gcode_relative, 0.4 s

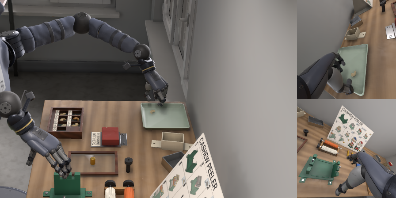R 503 -403 215, 0 0 -100, 100 0 0, 96, tips 15 -12 123, 21 106 124, 4 106 125, -13 107 122, -28 104 102. L 668 310 47, 3 -2 -100, -83 56 -3, 30, tips 16 -15 111, 16 -76 108, 6 -43 74, -10 -40 66, -21 -39 59. Base. Camera 988 -1451 1121, -17 85 -51, 97 23 6

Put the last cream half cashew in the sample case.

T2 G91 G1 X-2.5 Y6.2 Z-0.9 A0.7 B1.0 C2.8 S15.3
T2 M100 (thumb) 1.2 -8.3 -0.7
T2 M100 (index) 1.1 5.3 -0.3
